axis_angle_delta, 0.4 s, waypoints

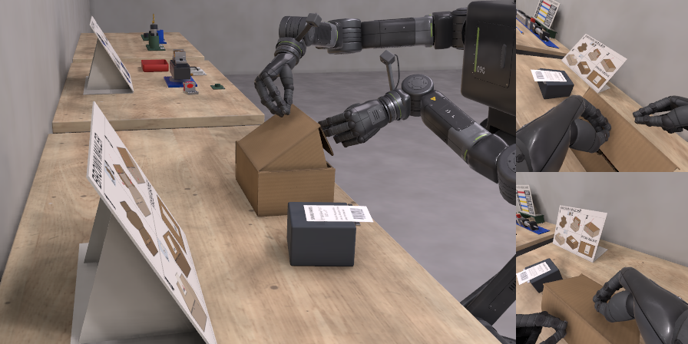R 599 37 189, -15 54 -83, 96 26 0, 0, tips 15 42 124, 24 50 126, 6 51 125, -10 41 60, -21 41 55. L 526 84 153, 73 -53 -43, -58 -81 0, 0, tips 15 -40 123, 24 -49 125, 5 -48 124, -10 -41 59, -22 -41 54. Base. Camera 979 1391 495, -22 -93 -31, -97 23 1

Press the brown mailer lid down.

right position: -1.4 -0.1 -1.8; rotation: -0.05 1.00 -0.06 0.1; thumb: 0.0 0.3 -0.1; index: -0.1 -0.1 -0.2; middle: 0.0 -0.2 -0.1; ring: 0.0 0.0 -0.1; little: 0.1 -0.1 0.0
left position: -0.2 0.0 -3.2; rotation: -0.56 -0.83 -0.01 3.6; thumb: 0.0 -0.3 0.0; index: 0.0 0.1 0.0; middle: 0.0 -0.1 0.1; ring: -0.1 -0.1 0.0; little: 0.0 0.0 0.1
base: 0.0 0.0 0.0
